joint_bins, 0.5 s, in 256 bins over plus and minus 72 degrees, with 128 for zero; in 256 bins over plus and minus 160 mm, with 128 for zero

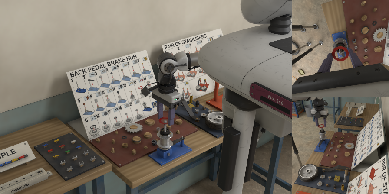R joints 65 105 -87 129 -76 83 -31, 606 9 167, 0 0 -100, 100 9 0, 51. Torso joints 658. Camera -442 791 948, 74 -49 -47, -55 -84 1

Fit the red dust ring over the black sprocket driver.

127 126 121 129 122 124 129 106 128
